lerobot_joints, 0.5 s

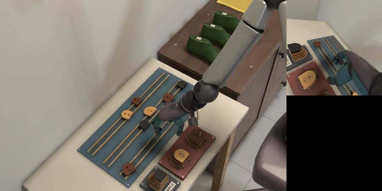R joints 34 55 48 125 34 -22 -71, 457 129 91, -5 9 -99, 89 45 0, 52, tips 15 14 125, 24 80 126, 6 80 125, -10 40 66, -21 39 60. Torso joints 757. Base. Camera 29 710 1211, 42 -46 -78, -79 -61 -6
{"j1.pos": 34.3, "j2.pos": 54.7, "j3.pos": 48.3, "j4.pos": 125.1, "j5.pos": 33.7, "j6.pos": -21.8, "j7.pos": -71.0, "grip.pos": 54, "thumb_x.pos": 15.1, "thumb_y.pos": 13.6, "thumb_z.pos": 124.6, "index_x.pos": 24.0, "index_y.pos": 80.4, "index_z.pos": 125.6, "middle_x.pos": 5.8, "middle_y.pos": 79.7, "middle_z.pos": 124.9, "ring_x.pos": -9.7, "ring_y.pos": 40.4, "ring_z.pos": 65.7, "little_x.pos": -21.4, "little_y.pos": 39.1, "little_z.pos": 59.7, "t1.pos": 756.6, "forward.pos": 0.0, "left.pos": 0.0, "turn_left.pos": 0.0}

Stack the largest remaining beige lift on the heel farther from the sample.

{"j1.pos": 25.9, "j2.pos": 65.2, "j3.pos": 31.0, "j4.pos": 81.1, "j5.pos": 15.5, "j6.pos": 43.4, "j7.pos": -84.5, "grip.pos": 54, "thumb_x.pos": 15.1, "thumb_y.pos": 13.1, "thumb_z.pos": 124.6, "index_x.pos": 24.1, "index_y.pos": 80.9, "index_z.pos": 125.6, "middle_x.pos": 5.8, "middle_y.pos": 79.6, "middle_z.pos": 124.8, "ring_x.pos": -9.7, "ring_y.pos": 40.2, "ring_z.pos": 65.7, "little_x.pos": -21.1, "little_y.pos": 39.1, "little_z.pos": 59.0, "t1.pos": 756.6, "forward.pos": 0.0, "left.pos": 0.0, "turn_left.pos": 0.0}
